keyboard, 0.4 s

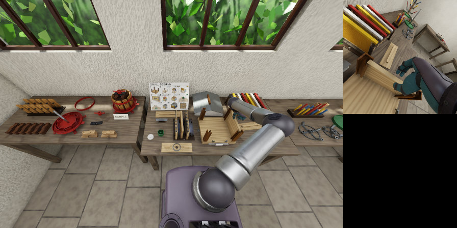R 549 781 566, 2 100 0, 100 -2 3, 26, tips 15 27 125, 24 67 126, 7 67 126, -10 40 62, -21 39 58. Base. Head 0 52. Camera 1760, 0 79 61, 100 0 0

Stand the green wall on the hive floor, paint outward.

> a83 f2 w4 x1 ring 0 0 2 little -1 0 1
